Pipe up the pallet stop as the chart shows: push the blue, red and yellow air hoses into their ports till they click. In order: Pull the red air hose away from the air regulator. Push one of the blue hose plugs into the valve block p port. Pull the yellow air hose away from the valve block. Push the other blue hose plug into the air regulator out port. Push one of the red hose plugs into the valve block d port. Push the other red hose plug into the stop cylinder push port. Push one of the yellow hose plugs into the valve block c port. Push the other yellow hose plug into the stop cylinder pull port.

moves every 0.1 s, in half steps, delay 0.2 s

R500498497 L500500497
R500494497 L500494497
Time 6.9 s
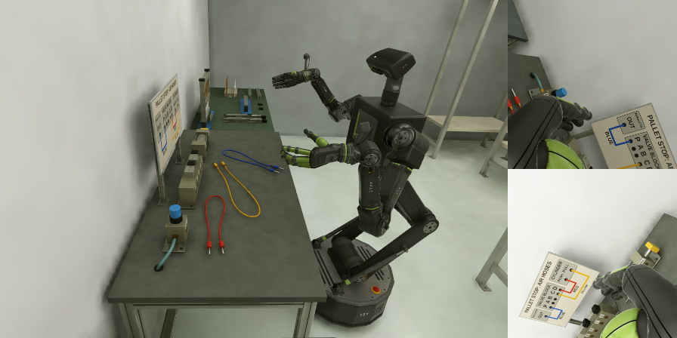C529 R545582634462491408410526534096t515488623i521606624m504606625r487607622l472604602e634639676 L539594463425488565566475571096t515512623i521394624m504394625r487393622l472396602e616666456

R502482499e500482500 L502482499e500482500
R502464499e502466499 L502466499e501466502
R500450497e498454501 L500452497e499454498
R500446497e495452504 L500448497e494452495
R502450499e497456502 L500452497e495454496
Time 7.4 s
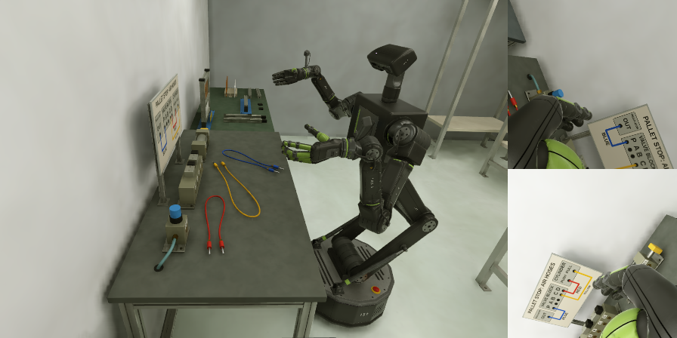C529 R545575634462491408410526534096t515488623i521606624m504606625r487607622l472604602e634632676 L539587463425488565566475571096t515512623i521394624m504394625r487393622l472396602e616660455

R502456499e500458500 L502458499e499458498
R502458499e500460500 L502460499e500460500
R502462499e502464499 L502462499e501464502
R502462499e502464499 L500462497e501462502
R500468497e503468498 L502470499e506468505
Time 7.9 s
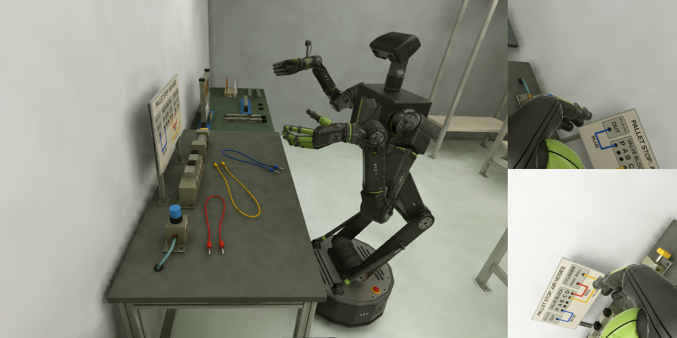C529 R545563634462491408410526534096t515488623i521606624m504606625r487607622l472604602e633621677 L539575463425488565566475571096t515512623i521394624m504394625r487393622l472396602e615648455

R500482497e505478496 L502482499e511480507
hold
hold
hold
hold
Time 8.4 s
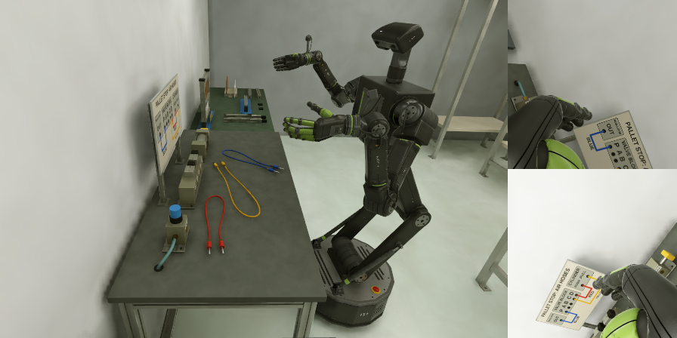C529 R545560634462491408410526534096t515488623i521606624m504606625r487607622l472604602e634616676 L539571463425488565566475571096t515512623i521394624m504394625r487393622l472396602e616644456

hold
R503496498 B502503502
B505509506
B510518511
B515527517
B520535522
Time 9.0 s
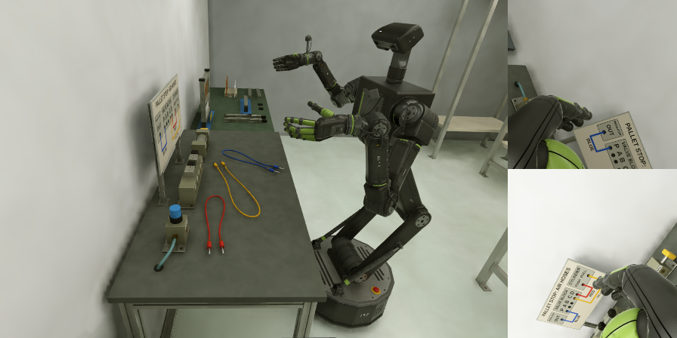C529 R544560632463491407409526533096t515488623i521606624m504606625r487607622l472604602e631616671 L540571460424488564565475572096t515512623i521394624m504394625r487393622l472396602e616644451

B523542527
B526548531
B528552533
B530556535
L503498500 B532560537
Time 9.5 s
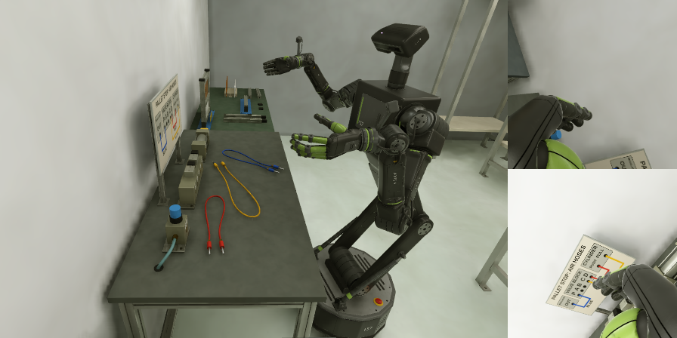C529 R528559596473491404407526524096t515488623i521606624m504606625r487607622l472604602e610616643 L541571424418488556557475578096t515512623i521394624m504394625r487393622l472396602e619644422

B532560538
B532560538
B531557537
B530554534
B528551532
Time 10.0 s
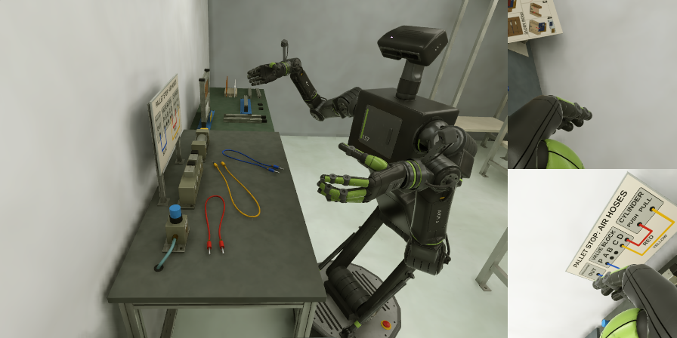C529 R512559542486492401404526511096t515488623i521606624m504606625r487607622l472604602e587616601 L549572374411488544546475585096t515512623i521394624m504394625r487393622l472396602e627644384

B525545529
B521539525
B517532520
B513523515
B509515510
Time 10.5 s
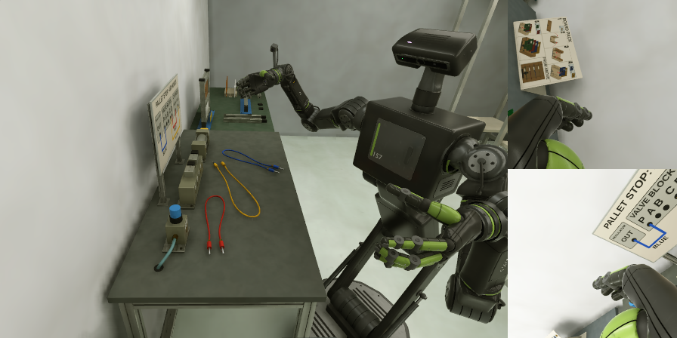C529 R506559500497492400404526500096t515488623i521606624m504606625r487607622l472604602e574616569 L561572337407488534536475590096t515512623i521394624m504394625r487393622l472396602e636643357

hold
hold
hold
hold
hold
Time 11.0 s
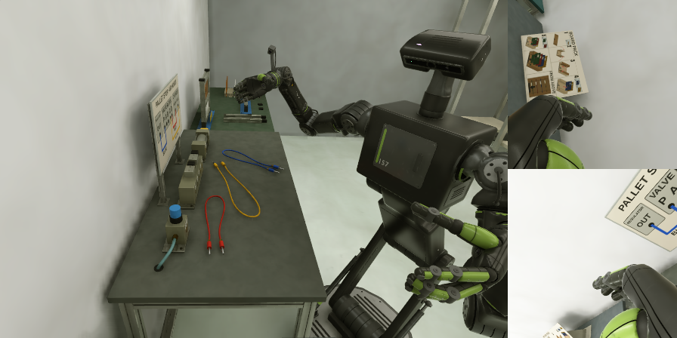C529 R505559492500491400404526498096t515488623i521606624m504606625r487607622l472604602e572616563 L564571330406488532534475591096t515512623i521394624m504394625r487393622l472396602e638643352

hold
hold
hold
hold
hold
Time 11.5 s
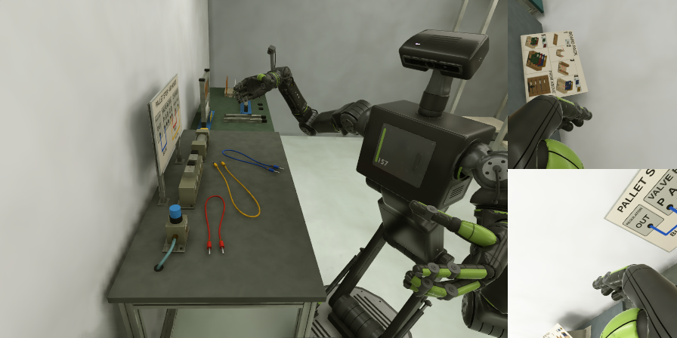C529 R505559491500491400404526498096t515488623i521606624m504606625r487607622l472604602e572616564 L564571330406488532534475591096t515512623i521394624m504394625r487393622l472396602e638643352

Ri499500500m500495500r500499500
Ri497500500m500471496r500482501l500495503
Ri495500500m501446477r501452490l503467506
Ri495500500m502446460r502437461l507440489
Rm502467455r502455449l507442460
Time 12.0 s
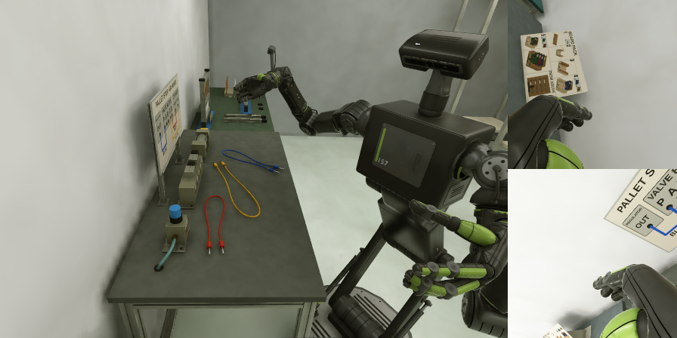C529 R505559492500491400404526498094t515488623i519606624m504588624r487596623l472601604e572616564 L564571330406488532534475591096t515512623i521394624m504394625r487393622l472396602e638643352

Rm501489470r502481459l502469454
Rr501497482l501494468
Rr500499496l501500491
Rr500500495l501500496
hold
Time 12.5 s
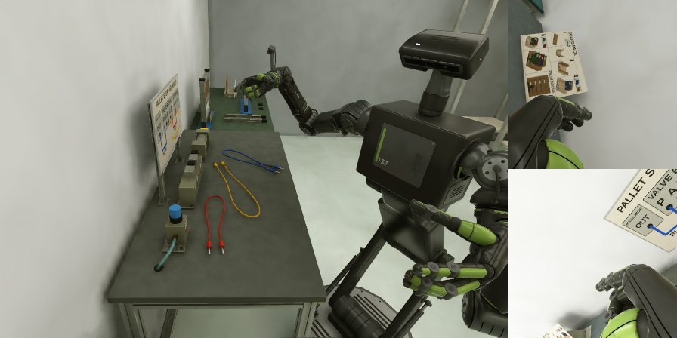C529 R505559492500491400404526498072t515488623i515605624m506544575r490540571l478539562e572616564 L564571330406488532534475591096t515512623i521394624m504394625r487393622l472396602e638643352

Rl500500498
R503496498496498498500l500500499
R505496496489496493500
R505494494483494488500
R508490491476490483500
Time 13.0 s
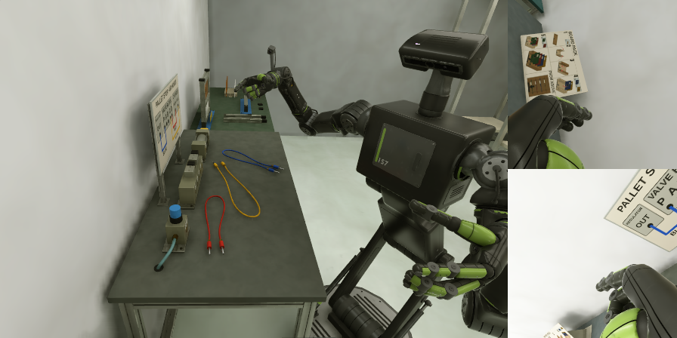C529 R505559491501489401404528496072t515488623i515605624m506544575r490540566l479539560e572617563 L564571330406488532534475591096t515512623i521394624m504394625r487393622l472396602e638643352

R509488493469488476500
R508488494464486470500e506510498
R505486496457482465500e509508498
R502484499450480458500e506514495
R498484504445478452500e507518492
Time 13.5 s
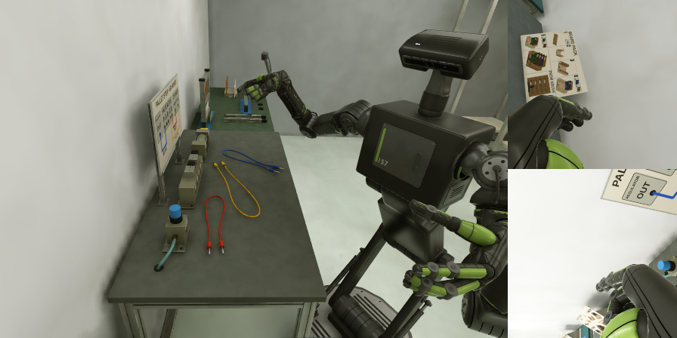C529 R507556490506462408413544476072t515488623i515605624m506544575r490540566l479539559e573619562 L564571330406488532534475591096t515512623i521394624m504394625r487393622l472396602e638643352

R493486511440474445500e505520491
R485488517434472438500e506522488
R474494522430470433500e507524487
R465502527426466428500e507524487
R456516532421464422500e509526485
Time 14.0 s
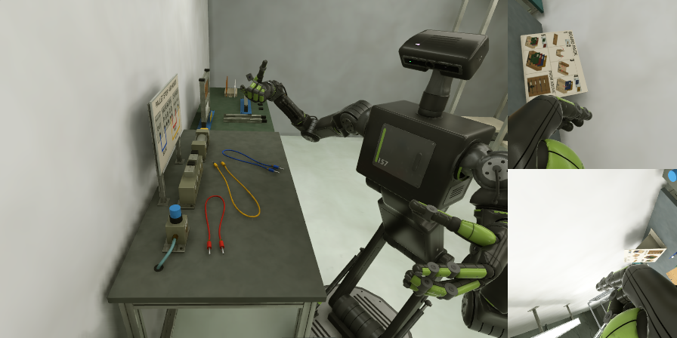C529 R503550494491418444452553430072t515488623i515605624m506544575r490540566l479539559e575625560 L564571330406488532534475591096t515512623i521394624m504394625r487393622l472396602e638643352

R448532531420460417500e511530484
R441550528418458414500e509528483
R437568524414456410500e511528481
R435586515411454405500e510530480
R440604501409454406500e510530477
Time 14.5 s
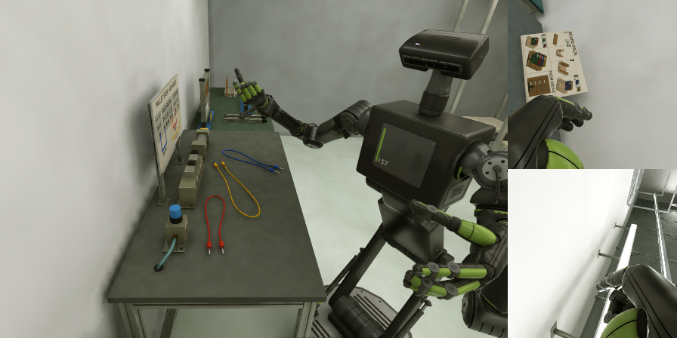C529 R486559504435425494511498401072t515488623i515605624m506544575r490540566l479539559e577632555 L564571330406488532534475591096t515512623i521394624m504394625r487393622l472396602e638643352

R448620485408452404500
R458630469407452403500
R473636452405452401500
R484640437406454398500
R488638426412462394500
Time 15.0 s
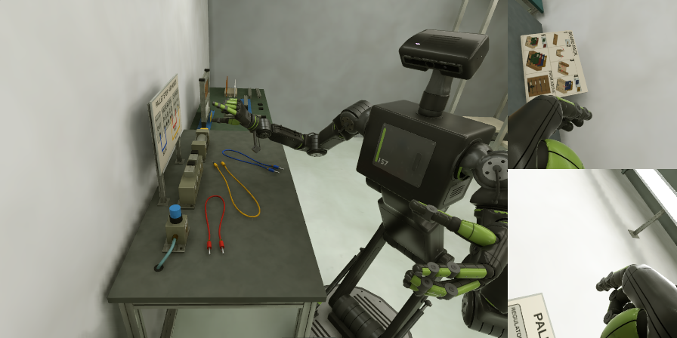C529 R470593501401503485505413451072t515488623i515605624m506544575r490540566l479539559e580640549 L564571330406488532534475591096t515512623i521394624m504394625r487393622l472396602e638643352

R488616423429472403500
R491594423445478413500
R500578422457480419500
R512564417463480423500e465522446
R523550416468480429500e465520446
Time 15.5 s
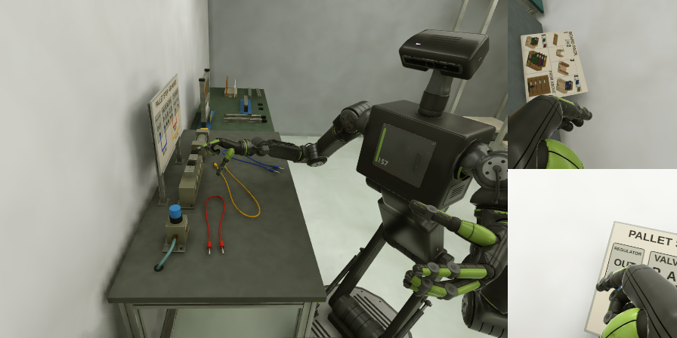C529 R467628478443552436431428504072t515488623i515605624m506544575r490540566l479539559e574646538 L564571330406488532534475591096t515512623i521394624m504394625r487393622l472396602e638643352

R532540414473480432500e466514453
R538532422479480438500e466508460
R538524432489480447500e467502465
R532524450506482462500e468496472
R522526476524484479500e467492480
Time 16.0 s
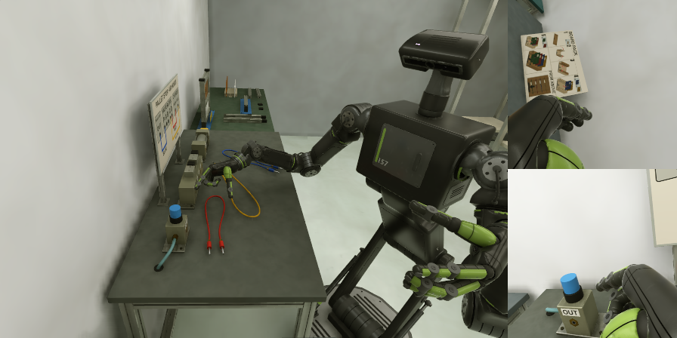C529 R476641454493553415401485498072t515488623i515605624m506544575r490540566l479539559e565650525 L564571330406488532534475591096t515512623i521394624m504394625r487393622l472396602e638643352

R512528499538486493500e469490489
R504526515544488504500e472488494
R498520524541490506500e478486497
R497516525535492506500e480488498
R497512522529494505500e483490498
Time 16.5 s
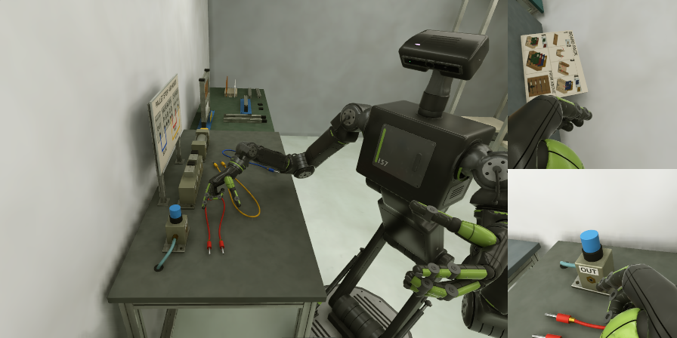C529 R480649451510574434401499484072t515488623i515605624m506544575r490540566l479539559e558647522 L564571330406488532534475591096t515512623i521394624m504394625r487393622l472396602e638643352

R498508517522496503500e487492500
R499502511514498502500e492494499
hold
R501498502
hold
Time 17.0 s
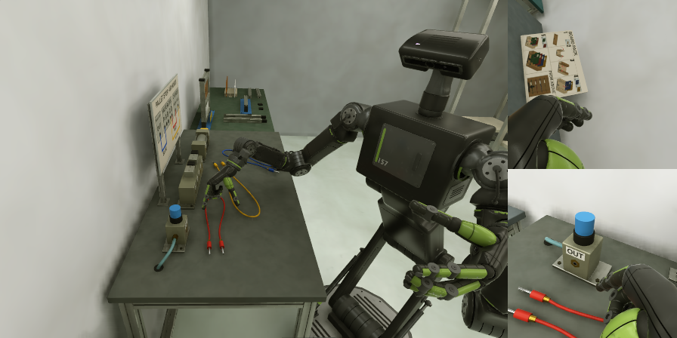C529 R479653456510586451402500480072t515488623i515605624m506544575r490540566l479539559e555646522 L564571330406488532534475591096t515512623i521394624m504394625r487393622l472396602e638643352

hold
hold
hold
R503496500
R504494502
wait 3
R504508495t500505502i500490502
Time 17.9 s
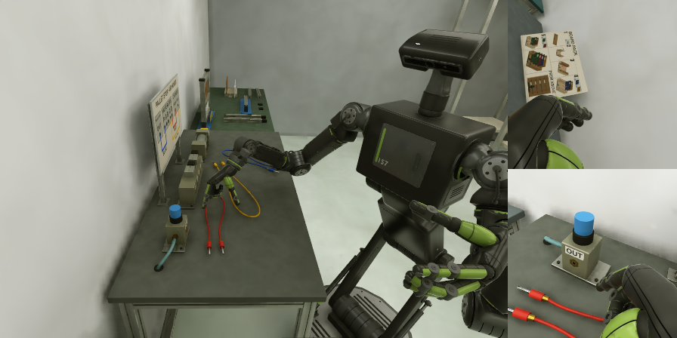C529 R479652457510586451402500480072t515488623i515605624m506544575r490540566l479539559e555646522 L564571330406488532534475591096t515512623i521394624m504394625r487393622l472396602e638643353

R504518489501500502500t500512501i500483498
R506532485t500511501i500484497
R508540481t500511499i500487489
R506536482t500510494i501488484
R505524486t500512488i500494491
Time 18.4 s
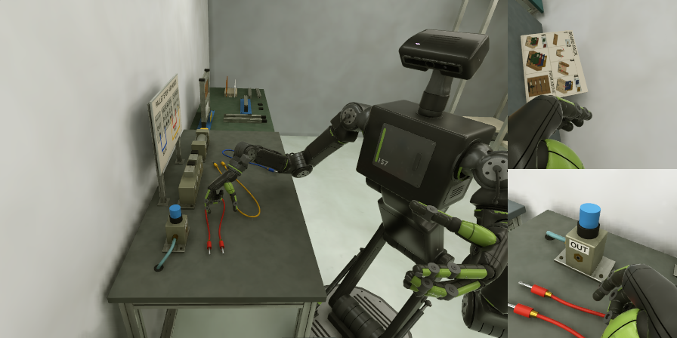C529 R480659453510587451402500480050t515500624i515586620m506544575r490540566l479539559e558648521 L564571330406488532534475591096t515512623i521394624m504394625r487393622l472396602e638643353

R504510495t500512484i500497493
Rt500505491i500499498
R501498502t500504493
Rt500503499i501497499m500500499r500500499
R502498499t500501498i500500499r500501500
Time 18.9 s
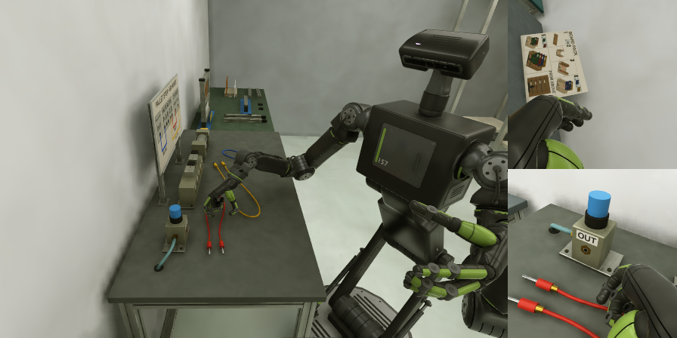C529 R480663452510587451402500481030t516515608i516577608m506544575r490540566l479539559e559649519 L564571330406488532534475591096t515512623i521394624m504394625r487393622l472396602e638643352

R501500494503500500500t500501499r500501500
R497502490507502502500r500500501
R495502484512504503500
R493504478520504502500
R492508473526504505500
R492510471531506504500
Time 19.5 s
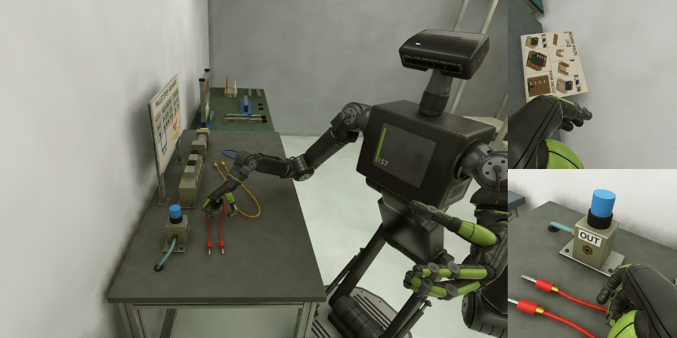C529 R479664449508590457402500482029t516517607i516577607m506544574r490540567l479539559e556649515 L564571330406488532534475591096t515512623i521394624m504394625r487393622l472396602e638643353

R493510468532508505500
R491512469531506507500
R493514475522504506500
R495514481512502503500
R497516487
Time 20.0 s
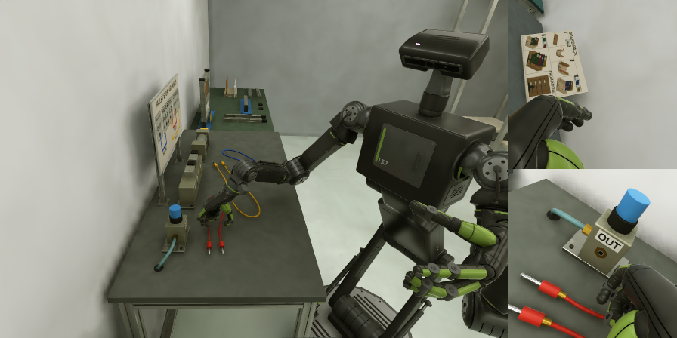C529 R476668441502598483401500487029t516517607i516577607m506544574r490540567l479539559e549647504 L564571330406488532534475591096t515512623i521394624m504394625r487393622l472396602e638643353

R497516490
R498518494
R500514497
R501512502
R501506502
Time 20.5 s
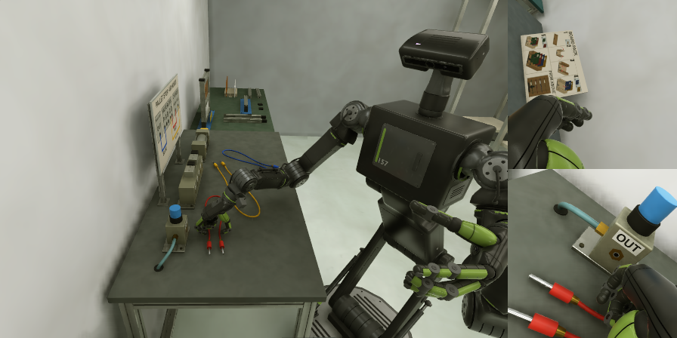C529 R475673438502599486401500488029t516517607i516577607m506544574r490540567l479539559e550647501 L564571330406488532534475591096t515512623i521394624m504394625r487393622l472396602e638643352

hold
hold
R501498502
R501502502
R501506502
R501508502
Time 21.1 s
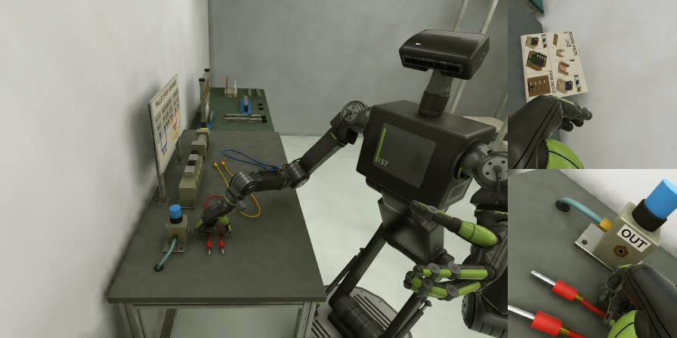C529 R475675438502599486401500488029t516517607i516577607m506544574r490540567l479539559e550647501 L564571330406488532534475591096t515512623i521394624m504394625r487393622l472396602e638643352

R501506502
R501498502
hold
hold
hold
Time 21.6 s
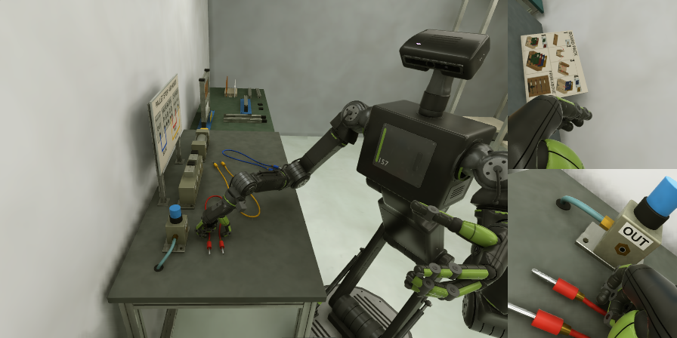C529 R475675438502599486401500488029t516517607i516577607m506544574r490540567l479539559e550648501 L564571330406488532534475591096t515512623i521394624m504394625r487393622l472396602e638643353

hold
hold
Rt501506500i500495501
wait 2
Ri501495500
Ri501495500
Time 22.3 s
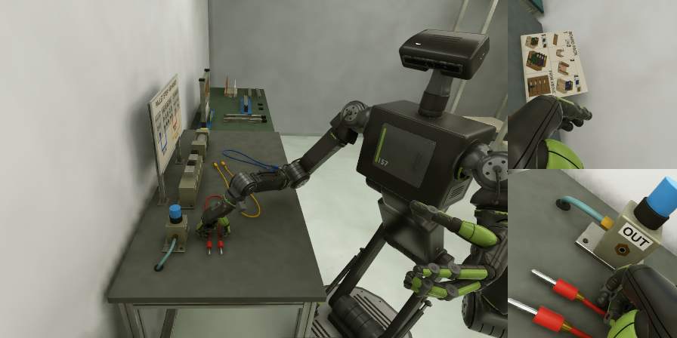C529 R475675438502599486401500488021t517522607i516573608m506544574r490540567l479539559e550648501 L564571330406488532534475591096t515512623i521394624m504394625r487393622l472396602e638643353

Ri501495500
Rt500496500i501495500
Ri500495500
Ri500495500
Ri500495500
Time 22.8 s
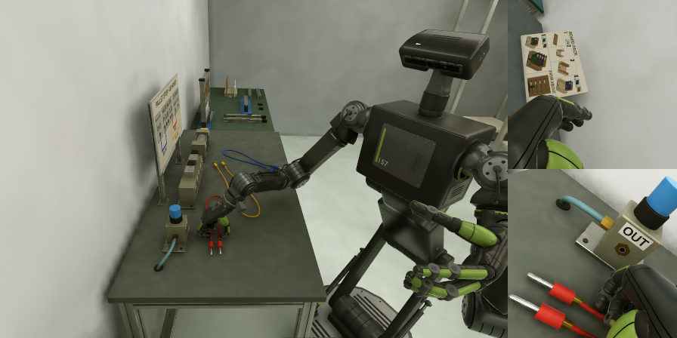C529 R475675438502599486401500488019t517520607i518566608m506544574r490540567l479539559e550648501 L564571330406488532534475591096t515512623i521394624m504394625r487393622l472396602e638643352

Ri501495500
Ri501495500m500500501
Ri501495500
Ri500495500
Ri500495500
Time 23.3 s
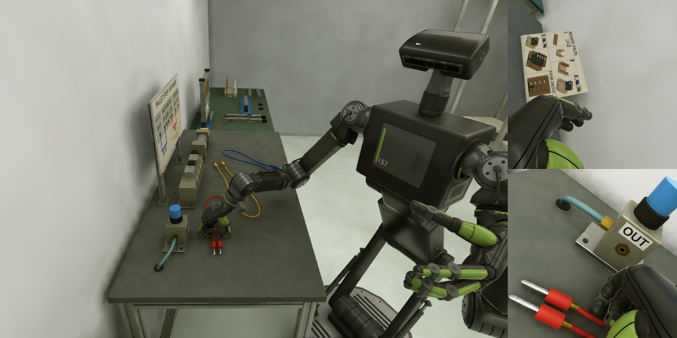C529 R475675438502599486401500488017t517519607i519559608m506543574r490540567l479539559e550648501 L564571330406488532534475591096t515512623i521394624m504394625r487393622l472396602e638643352

Ri500495500
Ri501495499
Ri501495499
Ri501495499
Ri501495499
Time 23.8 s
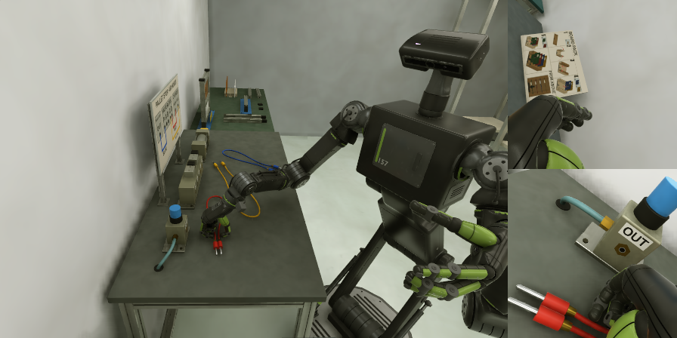C529 R475675438502599486401500488014t517519607i519552608m506543574r490540567l479539559e550648501 L564571330406488532534475591096t515512623i521394624m504394625r487393622l472396602e638643352

Rt500506498i500496497m500500499r500500499
Rt501517495i502489491m500500497r500500497l500501498
Rt500505500i500499500m501500500r500500499l501500500
Rt501504501m500500501l500500501
Rt501505499i501497499m500500501l500500501
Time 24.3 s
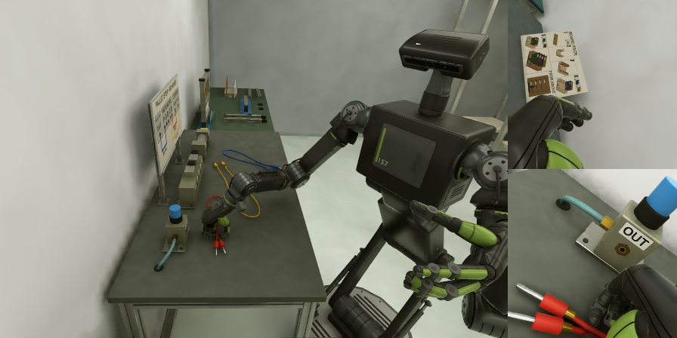C529 R475675438502599486401500488002t517527605i520545604m506543572r490540565l479539558e550648501 L564571330406488532534475591096t515512623i521394624m504394625r487393622l472396602e638643352

Rt502515494i503489492m500500497r500501498l500500498
Rt503522488i505483484r500500497
R501500502t503522488i504482484m500500497l501501497
Rt504522486i505481483m500500497r500500497l501501497
Rm500500497r500500497
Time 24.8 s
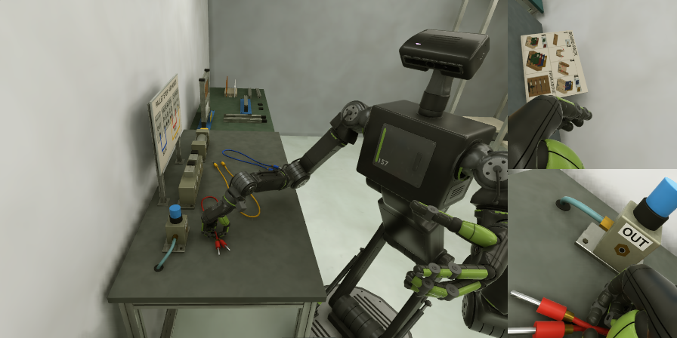C529 R475675438502599486401500488000t516532607i520548607m507543571r490540563l479539557e550648501 L564571330406488532534475591096t515512623i521394624m504394625r487393622l472396602e638643353

Rt504521485m500500497l500500498
Rm500500497r500500497l500500498
Rt504521485m500500497l500500498
Rm500500497r500501497l500501498
Rm500500497l500501498
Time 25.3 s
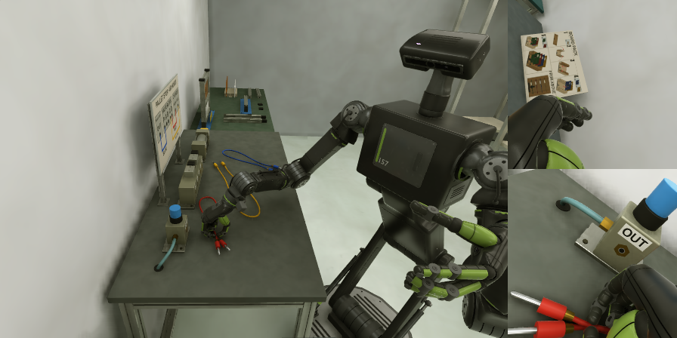C529 R475675438501599486401500488000t516534607i520549607m507544566r490540559l479540553e550648501 L564571330406488532534475591096t515512623i521394624m504394625r487393622l472396602e638643353

Rm500501498
Rr499501499l500501499
Rm500501499
Rr499501499
Rr500502499
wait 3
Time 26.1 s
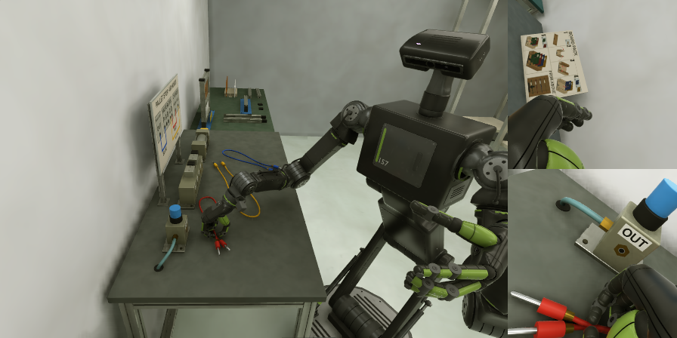C529 R475675438501599486401500488000t516534607i520549607m507545563r490543556l478542551e550647501 L564571330406488532534475591096t515512623i521394624m504394625r487393622l472396602e638643353

hold
hold
hold
R501498502
hold
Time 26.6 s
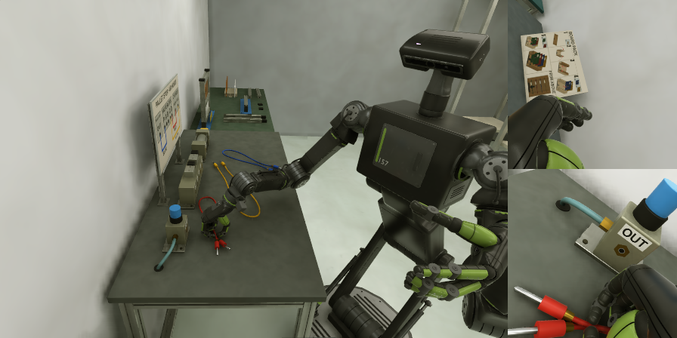C529 R475675438501599486401500488000t516534607i520549607m507545563r490543556l478542551e550647501 L564571330406488532534475591096t515512623i521394624m504394625r487393622l472396602e638643353

hold
Rt504521484
R501498502
hold
hold
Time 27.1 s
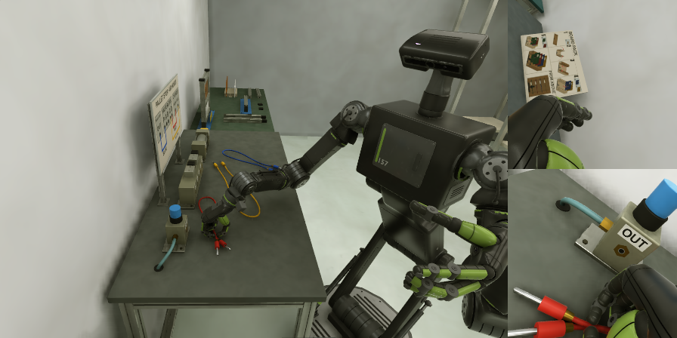C529 R475675438502599486401500488000t516534608i520549607m507545563r490543556l478542551e550647501 L564571330406488532534475591096t515512623i521394624m504394625r487393622l472396602e638643352

hold
hold
R501500502t504518487i504484486m500500501r500499501l500499501
R501504502t503508495i501500496m500499505r500499502l500500503
Rt501495499i498515500m500499510r500496506l501498507
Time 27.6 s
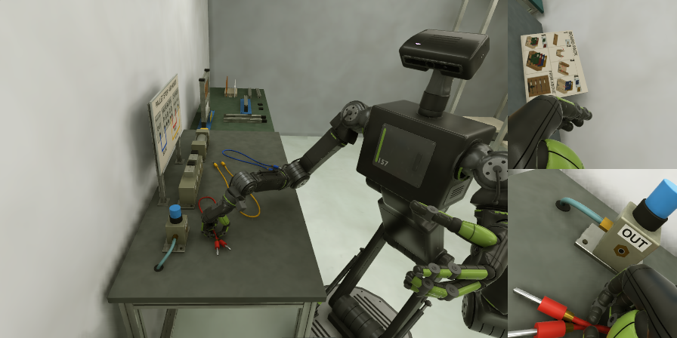C529 R475675438502599486401500488000t516534608i520549607m507545563r490543556l478542551e550647501 L564571330406488532534475591096t515512623i521394624m504394625r487393622l472396602e638643352

Rt501490501i497518501m500500506r500498506l500499504
Rt501488502i496519502m499500506
Rt500493501i498509501m499500504r500500502l500500502
Rt500497499i500502500r500500502
Rr500500502
